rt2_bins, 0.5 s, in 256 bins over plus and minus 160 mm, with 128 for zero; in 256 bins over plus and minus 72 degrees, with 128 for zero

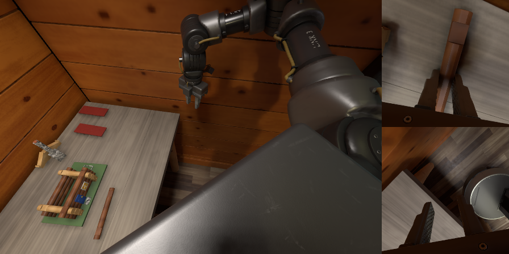R 509 -298 1007, 0 0 -100, -94 -34 0, 36. L 318 653 814, 0 1 -100, 83 -55 0, 20. Base. Camera 111 -38 1501, 49 -31 -82, -53 -85 0

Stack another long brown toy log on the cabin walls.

0 128 128 128 128 128 128 172 134 116 160 128 128 120 225 128 128 128
